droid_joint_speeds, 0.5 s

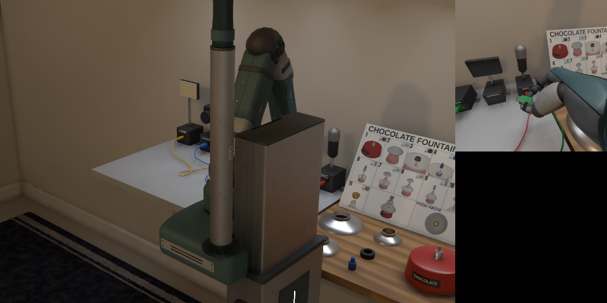R joints 82 22 137 -33 56, 171 -501 153, 56 -38 -74, -55 -84 2, 6, tips 17 33 124, 15 63 125, 7 44 63. Torso joints 602. Base. Camera -892 1118 946, 61 -70 -37, -75 -66 1

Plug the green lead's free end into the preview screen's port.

[0.00, 0.00, 0.00, 0.00, 0.00, 1.00, 0.000, 0.000, 0.000, 0.000, 0.000, 0.000, 0.000, 0.000, 0.000, 0.000, 0.077, 0.000, -0.007]
